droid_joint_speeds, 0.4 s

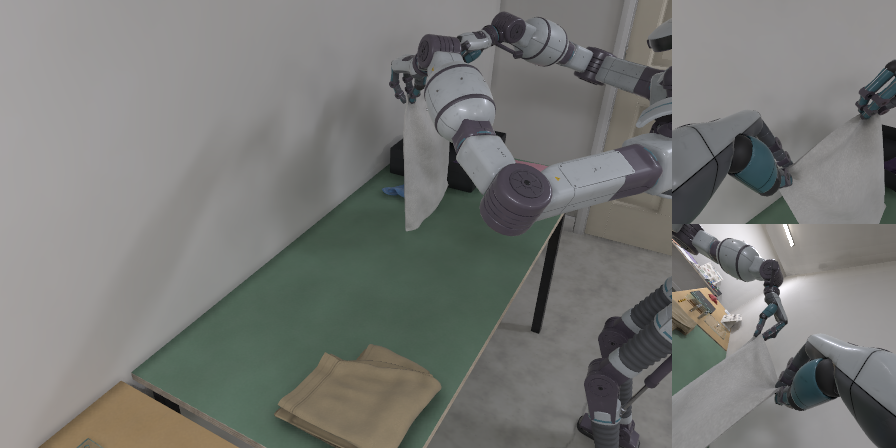R joints 99 48 -59 111 85 -38 -17, 738 -21 1337, 55 40 -73, 15 81 56, 0, tips 23 52 154, 30 69 156, 8 63 155. L joints 106 62 -60 107 84 -62 35, 738 228 1337, 16 -36 -92, -93 25 -26, 0, tips 19 -44 154, 30 -62 155, 4 -59 154. Torso joints 501. Base. Camera 31 1695 1905, 47 -71 -52, -84 -54 -2

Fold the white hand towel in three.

[0.00, 0.01, 0.00, 0.00, 0.01, 0.00, -0.01, 1.00, 0.000, 0.000, 0.000, 0.000, 0.000, 0.000, 0.000, 0.000, 0.000, 0.00, 0.00, 0.00, 0.00, -0.01, 0.00, 0.01, 1.00, 0.000, 0.000, 0.000, 0.000, 0.000, 0.000, 0.000, 0.000, 0.000, 0.000, -0.003, 0.145, -0.006]
